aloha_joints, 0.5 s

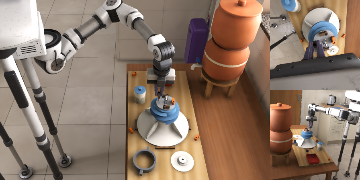R joints -27 108 87 106 71 88 -151, 662 -220 234, -1 1 -100, 95 -30 -1, 12. Torso joints 624. Camera 326 -967 1078, 20 67 -72, 96 -29 1
[-0.475, 1.892, 1.519, 1.844, 1.241, 1.542, -2.634, 0.11, 0.624]

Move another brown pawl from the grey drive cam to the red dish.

[-0.726, 1.834, 1.522, 1.883, 1.296, 1.540, -2.427, 0.07, 0.624]
